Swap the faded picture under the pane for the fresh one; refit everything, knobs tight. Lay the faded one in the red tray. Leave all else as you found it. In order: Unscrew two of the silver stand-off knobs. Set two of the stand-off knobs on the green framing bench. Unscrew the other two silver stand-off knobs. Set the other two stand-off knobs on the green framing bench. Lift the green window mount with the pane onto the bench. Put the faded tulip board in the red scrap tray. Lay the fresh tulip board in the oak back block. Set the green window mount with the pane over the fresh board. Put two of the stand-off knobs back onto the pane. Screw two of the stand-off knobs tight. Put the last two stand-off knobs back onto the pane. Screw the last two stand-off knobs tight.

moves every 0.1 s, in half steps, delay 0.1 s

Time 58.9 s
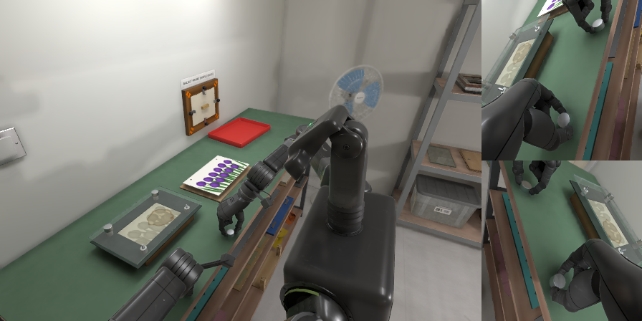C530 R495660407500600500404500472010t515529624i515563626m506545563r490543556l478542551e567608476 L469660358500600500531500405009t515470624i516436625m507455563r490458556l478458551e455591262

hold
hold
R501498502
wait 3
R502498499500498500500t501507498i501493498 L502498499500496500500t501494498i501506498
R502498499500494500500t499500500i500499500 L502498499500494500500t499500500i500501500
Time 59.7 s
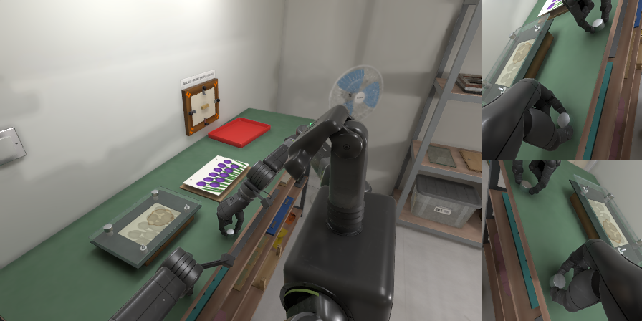C530 R495660407500600500404500472010t515529624i515563626m506545563r490543556l478542551e568608476 L469660358500600500531500405009t515470624i516436625m507455563r490458556l478458551e455591262

R502498499500494500500t500499500i500501500 L502498499500494500500t500501500i500499500
Rt500499500i500502500 Lt500501500i500498500
R502488499t501498500i500502500 L502488499t500502500i500498500
R498476501500502500500i500502500 L500476500500502500500t500503500i500498500
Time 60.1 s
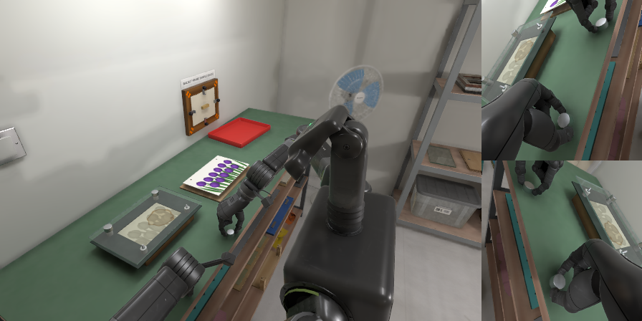C530 R495660407500600499405500469013t515527624i515565626m506545563r490543556l478542551e568608476 L469660358500600500534500406012t515472624i516434625m507455563r490458556l478458551e454591262

R488458507500512500500t500493500i500508499m500498503r500498503l501498502 L489460506499506503500t501506500i500495500m500501504r500500503l501502502
R473450512497526499500t500495500i500507499m500499504r500499503l500499503 L474450514499510503500m500502507r500501504l500501503
R449446523496546500500t500497500m500498508r500498506l501498506 L452448528498518505500m500501507r501503504l500502506
R429450536493564499500i500501500m500499507r500499504l500500504 L432450539499526507500m499500506r500501505
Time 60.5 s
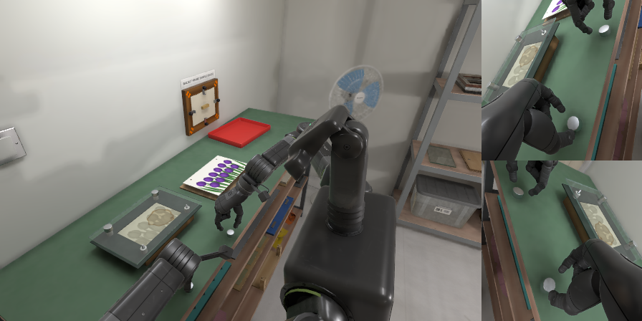C530 R493653408500600499403500477021t515522624i515572625m506544566r490542559l478541553e566605476 L467654360499600499531500405019t515477624i516430625m507457567r490458559l478460553e456588262

R416452543491576500500m500500506r500500503l500500502e433468481 L419454548498532508500t500501500m499499504r500501505l500500503e489482531
R409454547492584502500m500500502r500500502l500500502e425464475 L413458549499536510500i499499500r500499503l501500502e486490542
R408458545493586504500m500501502r500500502e419466468 L414462551499536510500m500500502r500500502e480502547
R410464544494586506500r500500502e417472463 L413466549501536511500e477510551
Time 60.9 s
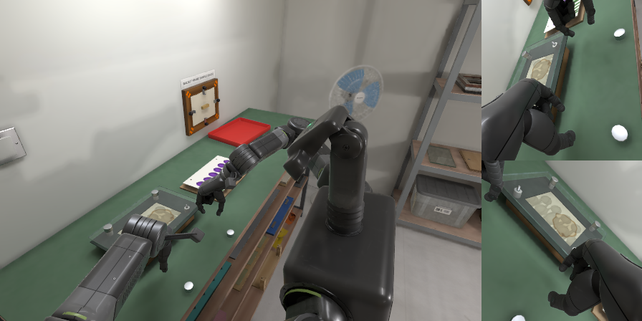C530 R477644416499600493403500526022t515521624i515573625m506543573r490541563l478540557e554599473 L451645369494600499511499401021t515479624i516428625m506456573r490460564l478460558e454585268

R412474543494584506500r500500502l501500501e415480457 L413474549501536511500r500500501l500500501
R410484544495584507500e414484451 L413482549503536510500
R410492544495586507500r500499501e413490444 L413490549503536510500
R410494544496586509500l500499501e411498436 L413492549504536512500
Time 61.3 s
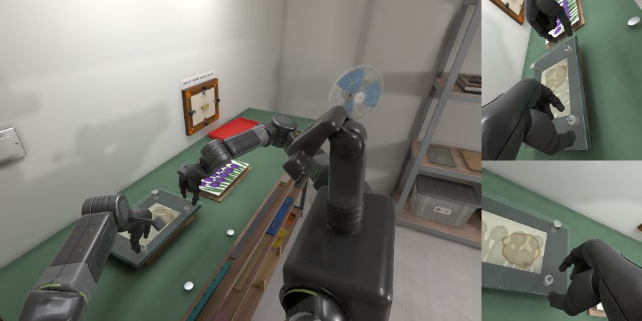C530 R458639425491599491434500575022t515521624i515573625m506544574r490541566l479540559e538595464 L433640379488599501486500401022t515479624i515427625m506457574r490460566l478461559e449588279

R410498544499586510500e410500426 L412494547504536512500
R412498543500584509500 L412494547504534512500
R418498537500578509500 L419496544503530510500
R428500534502568508500 L429498541503528510500
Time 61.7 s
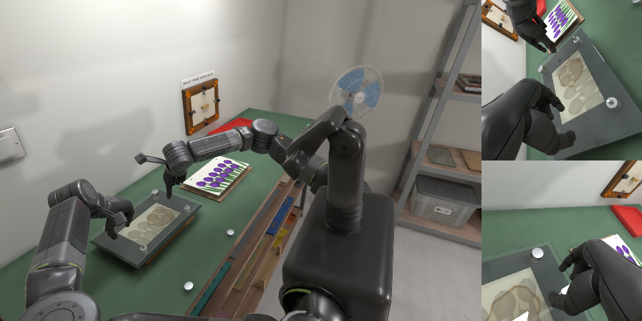C530 R439638434481598497487500599022t515521624i515573625m506544574r490540566l478539560e520594450 L415639389483598507463500407022t515479624i515427625m506457574r490460566l478461560e446595295

R446502527502554508500 L446498531504522507500
R463502520503538505500 L464498522503516505500
R481502510502520504500 L482498509500508504500
L495496503
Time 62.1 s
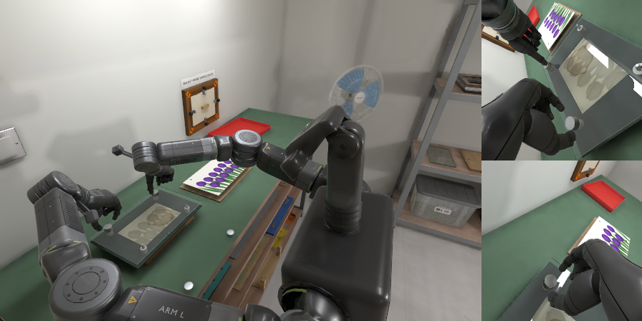C530 R427639440478597506526500597022t515521624i515573625m506544574r490540566l478539560e508597433 L403639396480597513448501414022t515479624i515427625m506457574r490460566l478461560e446600311

hold
hold
R503498501 L503498501
hold
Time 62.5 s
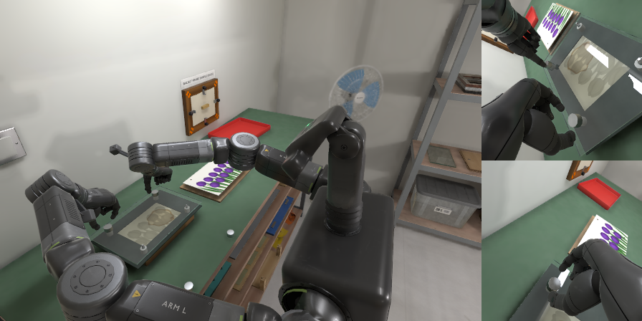C530 R426639440477597507529500596022t515521624i515573625m506544574r490540566l478539560e506597431 L402639396479597513447500415022t515479624i515427625m506457574r490460566l478461560e446600313

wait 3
R504496500 L504496500
L505496502
hold
R504498500
hold
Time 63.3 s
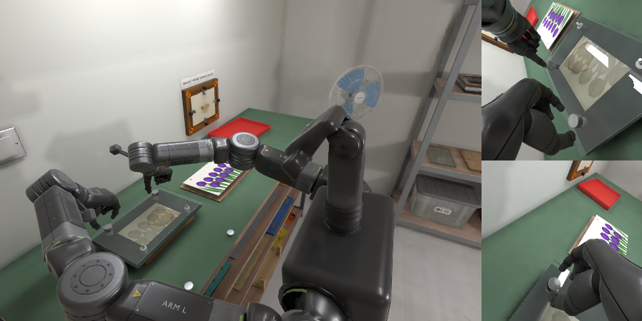C530 R426639441477597507528500596022t515521624i515573625m506544574r490540566l478539560e506597431 L402639396479597512447500415022t515479624i515427625m506457574r490460566l478461560e446599314

hold
R503502501 L504500500
R503506501 L504506500
R503512501500502500500 L502512499
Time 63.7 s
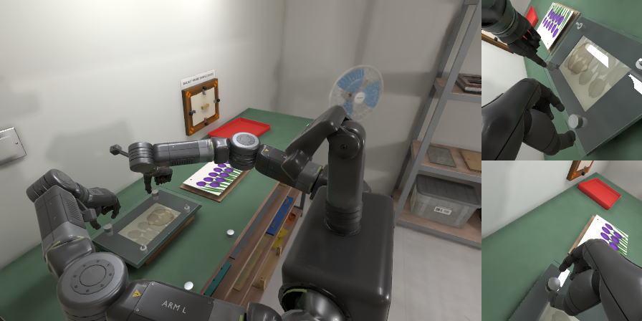C530 R426639441477597507528500596022t515521624i515573625m506544574r490540566l478539560e506597432 L402639396479597512447500415022t515479624i515427625m506457574r490460566l478461560e446600314

R503516501 L502516499
R503520501 L502518499
R503520501t500502500i500498500 L504520500t500498500i500503500
R503514501t500505500i500496500 L504514500t500495500i500505500
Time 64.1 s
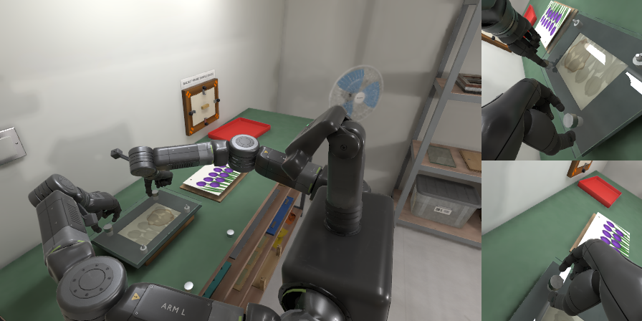C530 R426643441477597507529500596022t515521624i515573625m506544574r490540566l478539560e506599432 L402643396479597512447500415022t515479624i515427625m506457574r490460566l478461560e446601313

R503508501i500496500 L504508500i500505500
Rt500504500i500495500 L502502499t500496500i500505500
Rt500504500i500495500 Lt500497500i500505500
Ri500495500 Lt499497500i500505500
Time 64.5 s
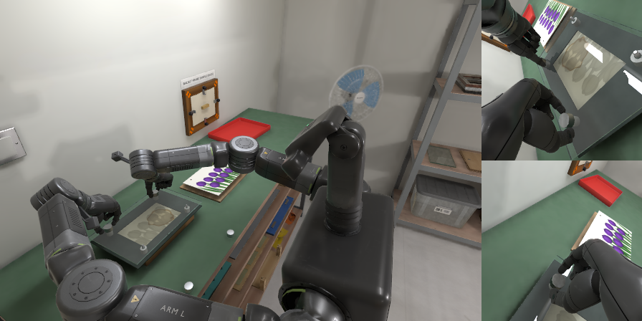C530 R426645441477597507529500596014t515527624i515568625m506544574r490540566l478539560e506601432 L402645396479597512447500415014t516473624i515433626m506457574r490460566l478461560e446603313

Rt500504500i500495500 L504498500t500496500i500500499
Rt500502499i500497499 Lt500496500e502496504
Rt500508498i501492498m500500498r500500498l501501498 Lt500497499i500506499
Rt501514496i502486495m500500497r500500497 Lt501491497i502514497m500500497r500500498l501500498
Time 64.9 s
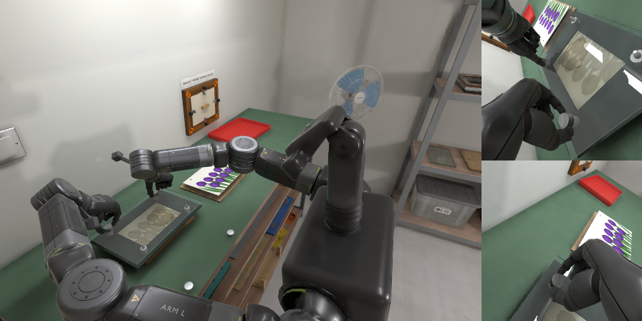C530 R426645441477597507529500596011t515528624i515565626m506544574r490540566l478539560e506601432 L402645396479597512447500415011t515471625i515433625m506457574r490460566l478461560e446602313

Rt501516495i502484494m500500497r500500497l501500497 Lt502485495i503519495r500500497
Rt501516495i502483494m500500497r500500497l501500497 Lt502484495i503518494m500500497r500500497l501500497
R503498501498494501500i503484495m500500497r500500497 L504498498502494499500t501492498i501509498m500500497r500500497
R503498501500482500500m500500497r500500497l500500498 L504498498502484499500t501494498i501507498m500500497r500500497l500500498
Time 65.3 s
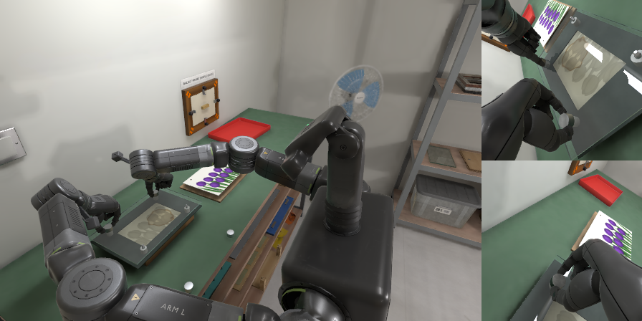C530 R426645441477597507529500596009t515530624i515564625m506544570r490540562l479539556e506601432 L402645397479597512447500415009t515471624i516436625m506457571r490460563l479461557e446602313

R503496501499470498500m500500497r500500497l500500498e518490529 L503498501500470500500i500507498m500500497r500500497l500500498
R504496503501462497500 L503498501498460501500t502493499i501509498m500500497r500500497l500499498
R504496503500456496500m500500497r500501497l500501498 L503498501500454500500t502493499i501508498m500500497l500499498
R502496504500452496500 L503496501499452498500t502492498m500500497r500499498l500499498e503470480
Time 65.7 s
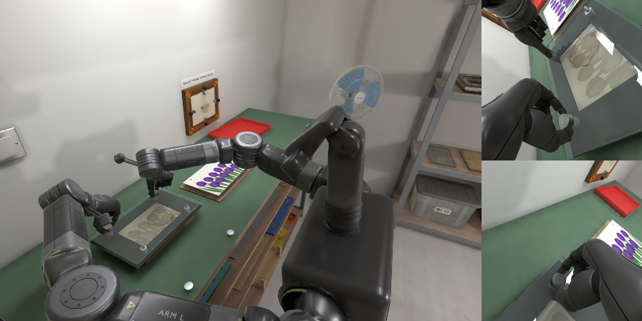C530 R426645441478597502509500600009t517530624i516564625m506544567r490540559l479540553e509599437 L403645397477597508466500406010t514471624i516436625m506457567r490460559l479460554e445600308

R501496502499446494500m500500497l500501498 L500498500500448496500t503490497i501510497r500499498l500499498
R501496502501442493500 L500498500500444496500t503489497i501512497m500499498l500499498
R501496502503436489500m500501498r500501499l500501499 L500498500501436493500t503487497i501514496r499499499
R500496500505430488500 L500498500501428490500t503486496i502516495r499499499e515444515
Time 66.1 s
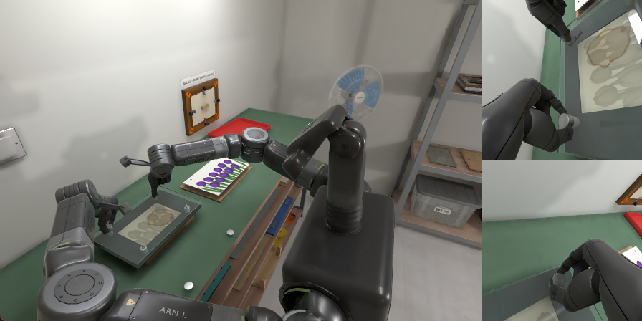C530 R426645441482598495476500597009t517530624i516564625m507544564r490541557l478541551e515599446 L403645397478598501497500400010t515471624i516436625m506456564r490459557l478459552e446594304

R498496501509418486500e529498532 L498498501504418486500t502485495i502518494m500499499r500499499
R499496498513410486500t499515495r499502499 L498498501506408486500r500499499
R499496498517404486500 L497496499511402483500
R500496496520400487500 L498498496516398483500t500489497i502513496e518472538
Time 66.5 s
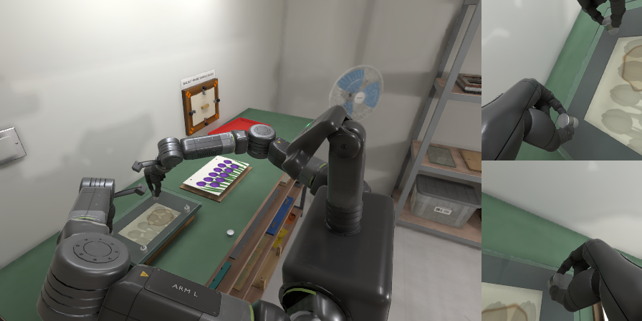C530 R425645441495600495430500571009t517530624i516564625m507545563r490542556l478542551e521599452 L403645397488599494549500413009t517470624i515436625m506455563r490458556l478458551e450582307

R500496496522396490500 L499498494519396485500t499495499i501507498e506498528
R502496495522396495500 L501498493521394489500e500514530
R504496495522394499500 L501498493525392491500t499493499i501510498
R505496497520396503500 L503498494523394497500t500491498i502512497
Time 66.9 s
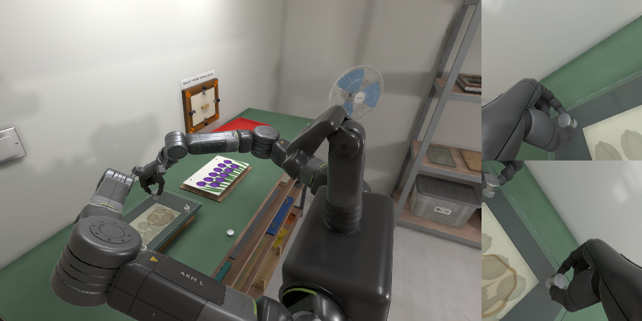C530 R425645441500599511400500501009t517530624i516563625m507545563r490543556l478542551e525601456 L402645397501600505596501473011t516471624i515435625m506455563r490457556l478458551e452579313

R506496499516396505500e502530504 L504496495522396502500t500489497i502513496e505524552
R506498499513398507500 L507498496518398504500t501487496i502513496
R504498500508402507500 L507498496516402505500t502485496i502515495
R504496500503410505500t498515496 L508496498510412506500
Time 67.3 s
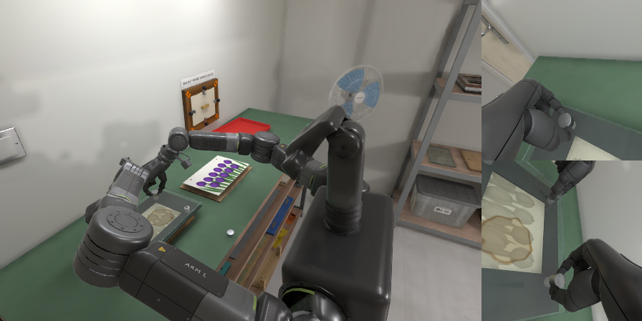C530 R426645441486597517423500436009t517530624i516564625m507545563r490543556l478542551e526607458 L402645396492598517591500542010t515471624i515437625m506455563r490457556l478458551e454582322

R504496500501422502500t498512497i502487496 L507496501505424504500t502488497i502512497
R504496500500446500500t499505499i501495499 L504496500504448503500t501496499i501505499
R504496498500472500500t500499500i499500500 L504496498501474502500t500501500i500500499
Rt500499500i500501500 L504498498500490500500t500502500i500500499
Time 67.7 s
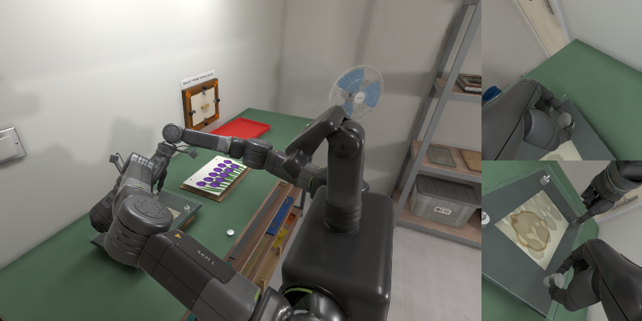C530 R426645441478597510459500409010t518530624i516565625m507545563r490543556l478542551e519610451 L402645397482597515563500578011t514471624i516436626m506455563r490457556l478458551e458587336

R503498496500500500500t499498500i500501500 L504498498500500500500t501502500i500499500
R501498497501526497500t499498500i500502500 L501498497499526498500t501502500i500498500
R501498497501556497500t499497500i500502500e537496535 L498496496496558497500t500504500i500496500m500500501r500500501l500500501
R502498495498580496500 L497496495494582497500i500496500m500501505r500500503
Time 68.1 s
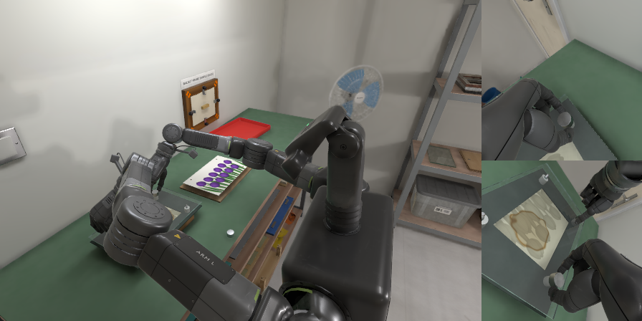C530 R425645441479597511456500410014t518528624i516567626m507545563r490543556l478542551e519610451 L403645397483597515565500576014t515473624i515433626m506455563r490457556l478458551e458587336

R501498493495592496500 L498496496491592496500m500502507r500501503l501502505
R497498495491598496500e520468516 L499498498487596493500i500499500m500502508r500502507l500501503e476492426
R496498497486600496500 L496498502484600495500m500500506l501503504
R497498499484602495500t499499500i499501500m500499505r500499502l500499501 L496496502479600500500m500500502r500500503l501502503
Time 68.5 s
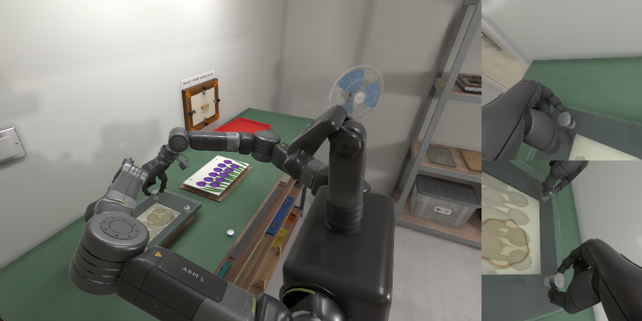C530 R425645441492598517409500458017t517525624i516568626m507545563r490543556l478542551e526606458 L402645397497599514598500517018t515476624i515429626m506457571r490459562l478460555e452584320

R498496501478606498500e485486485 L501498502477604503500m500499502r500500502e483514452
R499496503476608502500i500501500l500500501 L504498503477608508500r500500502l500500502
R502498504476608506500i500501500m500500502r500500503l500500502 L504498503479608511500
R504498503478606510500t499499500m500499503r500499504l501499505 L505498502482606517500m500500501l500499501e486530469
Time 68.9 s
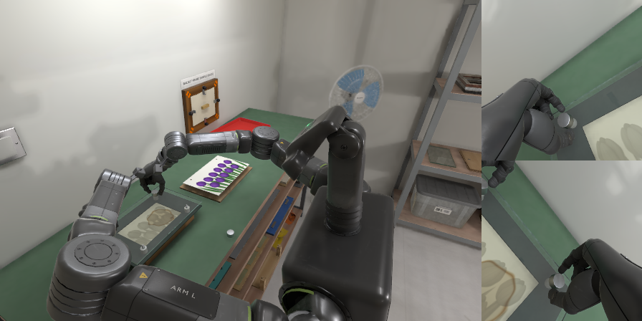C530 R425645441501600504404500527017t516525624i516569626m507544567r490542558l478541552e525602456 L402645397499600499586500448019t515476624i515429625m506456573r490460565l479462558e449586310

R504496500481602515500m500499505l501499504 L506498499485602519500l500499501
R504496500484600517500l500500503 L505496497490598519500
R506500499486598517500r500500502l500500502 L504498495493596517500
R505500497491598516500m500501502 L503498496497598515500e486572496
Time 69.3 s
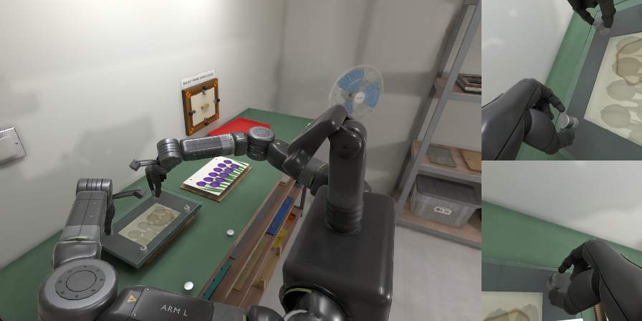C530 R426645441490599494444499583018t516524624i515570626m507543572r490541562l478540557e520601452 L403645397484599495533500406019t514476624i515429625m506457574r490459566l478461560e446592304

R505500497494598514500r500500502l501500501e452492440 L503498496499598512500e491586516
R504498495498594513500t500504500i500495500r500499503l501499502 L503500494500596509500t501496500i500505500e496580539
R504496495501588511500 L503500494501590506500
R504496495501568506500i500494500 L503498496502570504500t500496500i499505500
